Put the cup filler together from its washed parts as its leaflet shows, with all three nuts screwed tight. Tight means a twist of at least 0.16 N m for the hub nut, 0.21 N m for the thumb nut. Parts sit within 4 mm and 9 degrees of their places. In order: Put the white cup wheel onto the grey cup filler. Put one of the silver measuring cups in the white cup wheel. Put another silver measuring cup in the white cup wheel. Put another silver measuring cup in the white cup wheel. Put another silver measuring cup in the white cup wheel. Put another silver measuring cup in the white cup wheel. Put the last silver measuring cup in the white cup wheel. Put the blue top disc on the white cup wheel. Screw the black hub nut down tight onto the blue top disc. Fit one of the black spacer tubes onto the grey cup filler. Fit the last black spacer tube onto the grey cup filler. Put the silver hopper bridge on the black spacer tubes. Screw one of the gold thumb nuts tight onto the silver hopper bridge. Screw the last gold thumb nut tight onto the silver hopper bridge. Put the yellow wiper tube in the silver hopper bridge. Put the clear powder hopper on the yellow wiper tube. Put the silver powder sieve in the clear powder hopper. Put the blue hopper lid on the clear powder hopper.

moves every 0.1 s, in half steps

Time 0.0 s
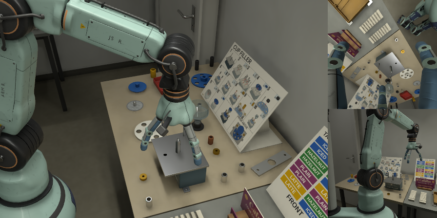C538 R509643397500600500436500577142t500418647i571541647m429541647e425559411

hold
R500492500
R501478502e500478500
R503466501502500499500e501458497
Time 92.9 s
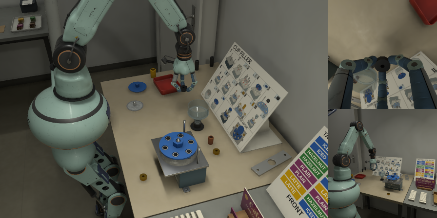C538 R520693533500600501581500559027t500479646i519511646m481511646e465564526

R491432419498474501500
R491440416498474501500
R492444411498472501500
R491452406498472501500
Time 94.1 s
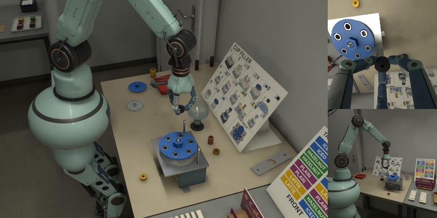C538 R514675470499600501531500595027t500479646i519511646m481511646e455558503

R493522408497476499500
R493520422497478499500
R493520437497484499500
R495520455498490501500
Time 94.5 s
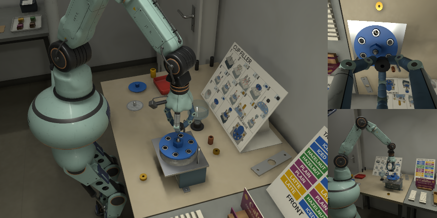C538 R513680453500600500516500599027t500479646i519511646m481511646e458562494

R498520472498494501500
R499514488
hold
R500500500
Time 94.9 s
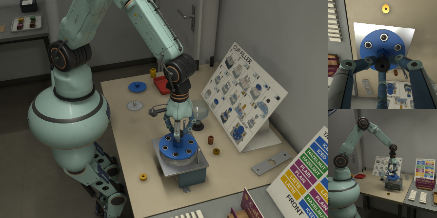C538 R512682449499600499513501599027t500479646i519511646m481511646e460564491

hold
R500502500
R500508500
R500514500499500498500
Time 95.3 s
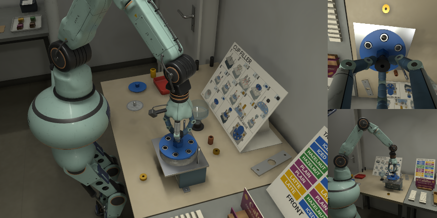C538 R512683449499600499513501599027t500479646i519511646m481511646e460564491

R500512500
R500508500
R500508500
R500508500500494500500
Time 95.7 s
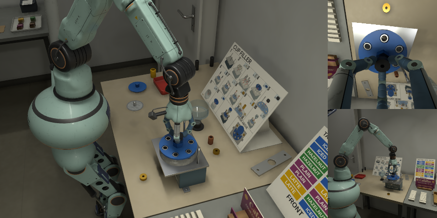C538 R512686449500600499513501599027t500479646i519511646m481511646e461565491

R500504500500456500500
R500500500500416500500
R499500498500396500500
R499500498500402500500
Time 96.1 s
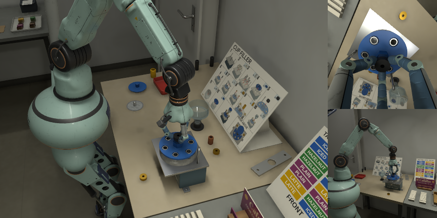C538 R512686449500600499454501589027t500479646i518511646m481511646e461565490

R500504500500436500500
R500510500500484500500
R500508500500544500500
R500502500500588500500
